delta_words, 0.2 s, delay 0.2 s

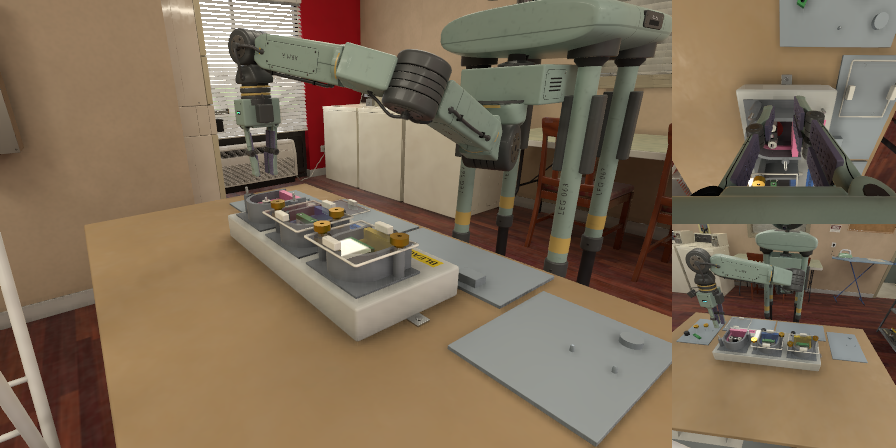R -170 167 851, 0 100 0, 83 0 56, 24. Base. Camera 309, -1 34 94, 100 3 0

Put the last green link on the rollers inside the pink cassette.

R left 33 down 35 away 90 cw 15 B500500500
